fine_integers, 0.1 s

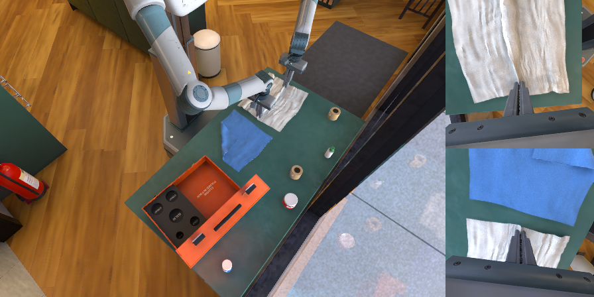R 498 -21 15, 0 10 -99, -100 -4 0, 2. L 491 229 15, 0 -11 -99, -100 -3 0, 2. Base. Camera 880 -758 1103, -32 38 -87, 77 63 -1
49822,-2131,1487,-22078,21289,1164,240,49125,22922,1456,22020,-21324,1151,234,0,0,0

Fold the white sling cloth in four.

49304,-3039,4660,-20857,22458,1109,571,51042,21804,4241,20924,-22326,1091,591,-2,6,4
